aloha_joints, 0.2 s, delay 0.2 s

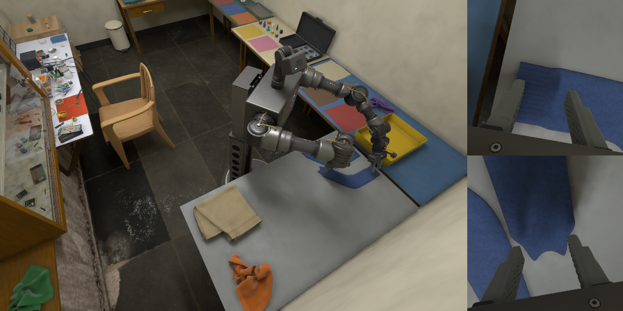R joints 90 -7 -119 86 -61 3 4, 468 20 813, 0 0 -100, -1 -100 0, 50. L joints 83 13 -117 48 -36 9 -78, 748 161 813, 38 -25 -89, -55 -83 0, 46. Torso joints 736. Base. Camera 284 -921 2038, -26 50 -83, 88 47 1
[1.444, 0.226, -2.039, 0.845, -0.634, 0.151, -1.364, 0.42, 1.575, -0.124, -2.071, 1.495, -1.070, 0.044, 0.065, 0.46, 0.736, 0.000, 0.000, 0.000]

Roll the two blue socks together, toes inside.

[1.390, 0.180, -2.058, 0.731, -0.599, 0.193, -1.391, 0.42, 1.524, -0.137, -2.105, 1.435, -1.043, 0.019, 0.027, 0.46, 0.736, 0.000, 0.000, 0.000]
